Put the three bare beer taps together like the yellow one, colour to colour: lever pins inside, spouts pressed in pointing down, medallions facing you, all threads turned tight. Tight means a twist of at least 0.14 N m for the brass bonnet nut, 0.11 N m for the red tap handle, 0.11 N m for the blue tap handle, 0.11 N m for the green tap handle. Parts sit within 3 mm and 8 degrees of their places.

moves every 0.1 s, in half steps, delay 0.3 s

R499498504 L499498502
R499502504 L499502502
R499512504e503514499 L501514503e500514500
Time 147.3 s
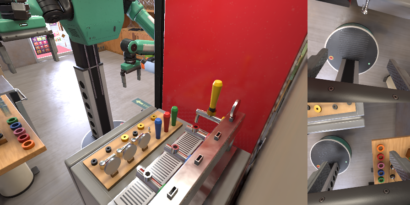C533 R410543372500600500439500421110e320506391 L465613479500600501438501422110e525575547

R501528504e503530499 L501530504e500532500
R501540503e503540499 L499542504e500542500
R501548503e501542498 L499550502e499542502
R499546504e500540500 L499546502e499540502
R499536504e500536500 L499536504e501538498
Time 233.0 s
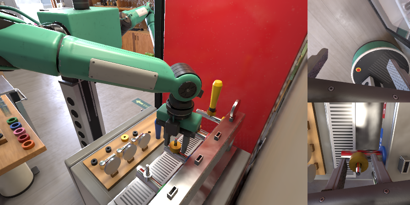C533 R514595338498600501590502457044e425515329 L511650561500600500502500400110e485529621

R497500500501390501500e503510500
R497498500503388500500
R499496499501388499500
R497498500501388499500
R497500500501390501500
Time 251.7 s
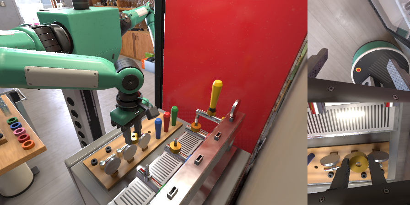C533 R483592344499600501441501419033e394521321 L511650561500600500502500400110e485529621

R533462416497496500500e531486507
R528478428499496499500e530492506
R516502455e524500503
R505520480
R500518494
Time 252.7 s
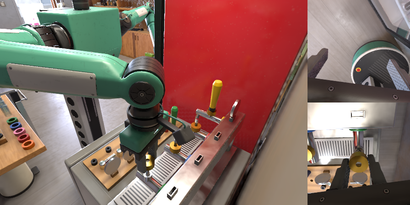C533 R494583315500600502446501416033e402518322 L511650561500600500502500400110e485529621

R499512501
R499526501
R496534502
R496536502
R497536500
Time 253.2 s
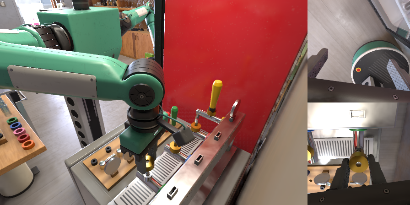C533 R494585315500600502447501415033e402519322 L511650561500600500502500400110e485529621

R497530500
R499516501
hold
hold
R497502500499546501500
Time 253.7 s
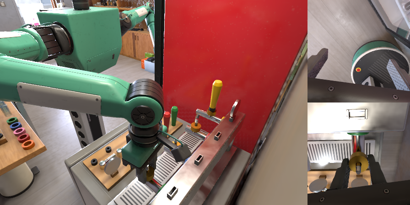C533 R494594316500600502447501416033e403523321 L511650561500600500502500400110e485529621

R497502500499594501500e509492502
R497502500499612501500
R497502500499612501500e507488504
R497502500499612501500
R497502500499612501500
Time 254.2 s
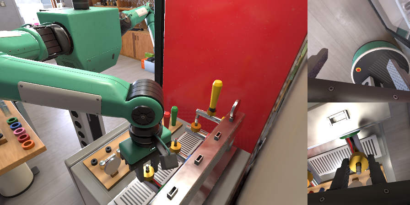C533 R494594316500600501416501446033e403522321 L511650561500600500502500400110e485529621

R497502500499612501500e510488504
R497502500499612501500
R497502500499612501500
R497502500499612501500
R497502500499612501500
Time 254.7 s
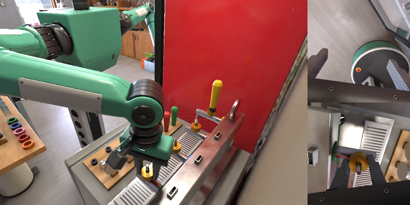C533 R495594316500600501411499546033e404519322 L511650561500600500502500400110e485529621

R497502500500612500500e504508498
R496502499500612500500
R496502499500612500500
R496502499499614501500e507490504
R497502500499614501500e507502501
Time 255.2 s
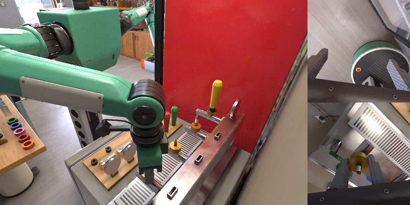C533 R495594315499600501495499600033e404519322 L511650561500600500502500400110e485529621

R497502500499612501500
R496502502497612500500
R494502500497612500500
R496502502499612501500
R496502502500612503500
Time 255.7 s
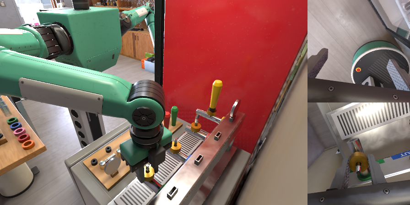C533 R495594315499600502584500554033e404519322 L511650561500600500502500400110e485529621

R496502502499612501500e506506500
R496502502499612501500
R496502502501612501500
R496502502500612500500
R496502502499604501500
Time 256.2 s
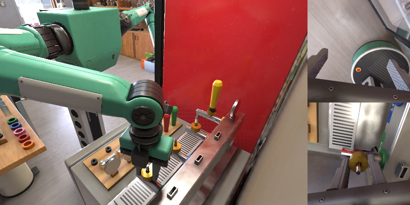C533 R494594315500600501589501454033e404519322 L511650561500600500502500400110e485529621

R497500500501566501500
hold
R497500500500504500500
hold
hold
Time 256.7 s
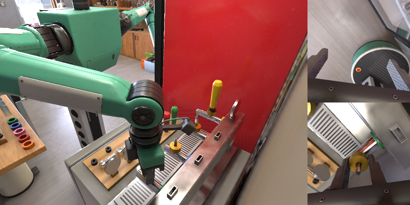C533 R494595315500600501528502404033e404518322 L511650561500600500502500400110e485529621

R497502500500500500511
hold
R497500500
hold
R499496501500492500500
R499498501500454500500
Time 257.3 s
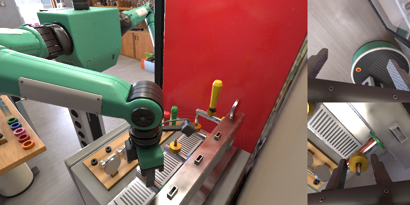C533 R494595315499600501528501404044e404518322 L511650561500600500502500400110e485529621

R499498501500412500500e506504500
R497498500501392501500
R497498500503388500500
R497500500501390499500
R497498500501390499500e503504500
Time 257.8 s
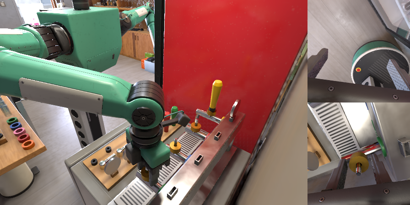C533 R494595315499600501566502425044e404519322 L511650561500600500502500400110e485529621

R497498500500388500500
R499496501500388500500
R499498501501390499500
R497498500501390499500
R497500500500388500500e503504500
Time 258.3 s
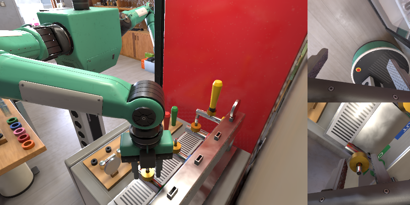C533 R494595315499600501598501520044e404521322 L511650561500600500502500400110e485529622

R497498500500388500500
R499496501501388499500
R497498500503388500500
R497498500501390501500e506504500
R499498501500390500500
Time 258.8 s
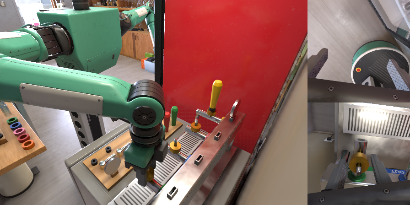C533 R494595315499600501532500595044e403523321 L511650561500600500502500400110e485529622

R499498501501388499500
R497500500501388499500e503504500
R497498500501388499500
R499498501500390500500
R499498501501390501500
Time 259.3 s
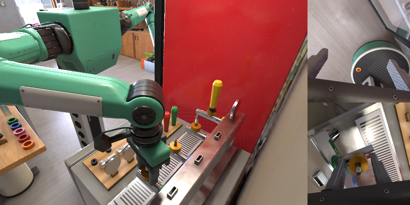C533 R494594315499600501434499575044e402525321 L511650561500600500502500400110e485529621

R499500501501388501500e507502501
R499498499501388499500
R497496500501396499500
R497498500500436500500
R499498501500476500500
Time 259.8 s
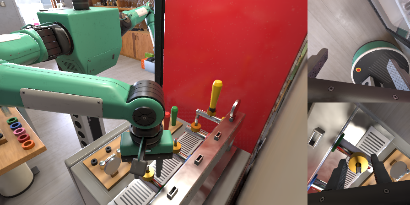C533 R494595315499600501402499481044e402526321 L511650561500600500502500400110e485529622

R499500501
R497500500500500500460
R497498500500502500460
R497498500500502500460
hold
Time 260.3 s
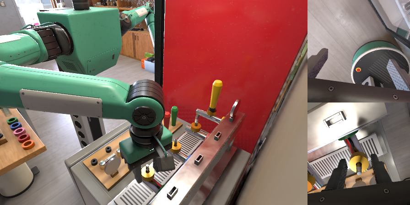C533 R494594316500600501417500444044e402527321 L511650561500600500502500400110e485529621

R497498500500508500500
R497498500500546500500
R497498500500588500500e504494501
R497498500499608501500
R497498500497610500500
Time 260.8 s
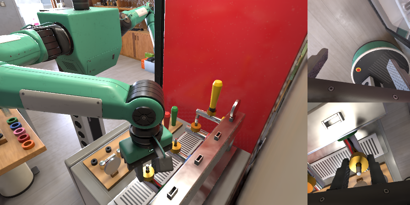C533 R494594315499600501413500450033e402527321 L511650561500600500502500400110e485529622

R497498500497612500500e506490503
R497498500500612500500
R497498500500610500500
R497498500499610501500
R497498500499612501500e506490503
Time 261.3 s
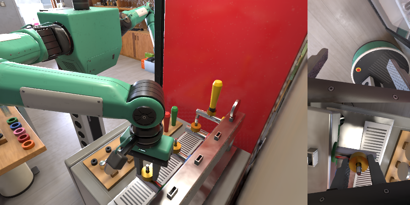C533 R494595316499600501411499546032e402526321 L511650561500600500502500400110e485529621

R496498502497612500500
R496498502497612500500
R496498502499612501500
R496498502499612501500e506492503
R496498502497612500500
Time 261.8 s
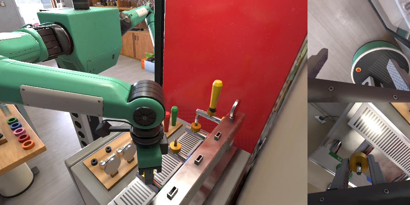C533 R495595315499600501495499600032e403524321 L511650561500600500502500400110e485529621

R496498502497610500500e506490503
R496498502499610501500
R496498502499612501500
R496498502499612501500e510488504
R496498502499612501500
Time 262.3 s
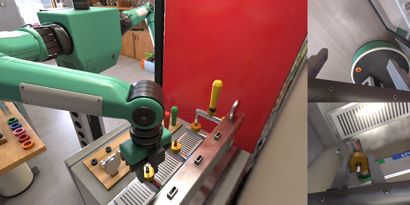C533 R494595315500600501584500554032e403523321 L511650561500600500502500400110e485529621

R496498502499612501500
R496498502500610500500
R496498502500602500500e509492502
R496498502500566500500
hold
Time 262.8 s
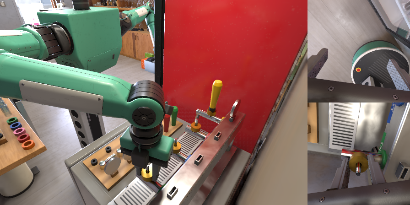C533 R494595315499600501589501454032e404520322 L511650561500600500502500400110e485529621

hold
hold
R497496500500500500512
hold
hold
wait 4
